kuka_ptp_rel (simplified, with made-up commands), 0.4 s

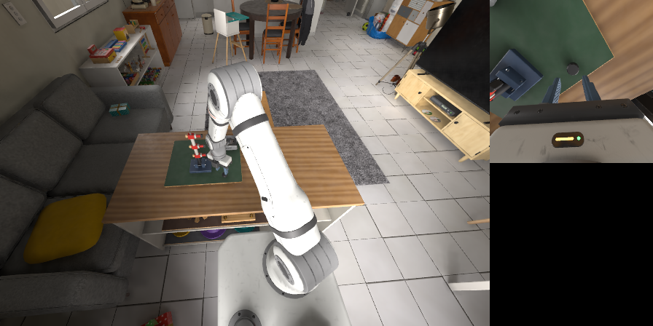R joints -25 46 108 -2 25 -118, 526 213 836, 2 -1 -100, -58 -82 0, 42. Torso joints 556. Base. Camera -2 143 1580, 60 -6 -80, -9 -100 0

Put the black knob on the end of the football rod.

PTP_REL {A1 1.40, A2 2.87, A3 -1.39, A4 2.05, A5 -0.82, A6 -4.89}
